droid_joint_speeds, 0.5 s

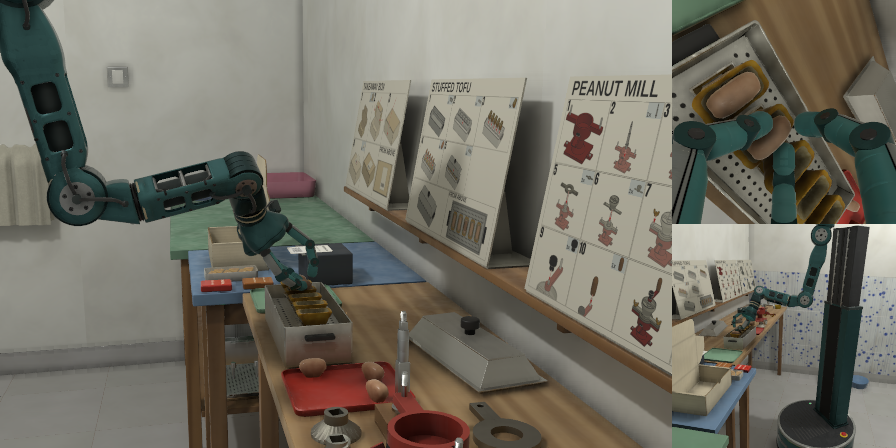R joints 33 5 98 33 -86 54, 482 -198 905, 50 -37 -78, -20 -93 31, 21, tips 0 -19 153, 16 9 152, -16 9 153. Torso joints 788. Base. Camera -483 -1101 1259, 75 64 -19, 65 -76 0

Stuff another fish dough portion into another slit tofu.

[0.08, 0.02, 0.23, -0.04, -0.14, 0.24, 0.79, 0.000, -0.009, 0.000, 0.007, 0.005, 0.000, -0.008, 0.003, 0.000, 0.000, 0.000, 0.000, 0.000]
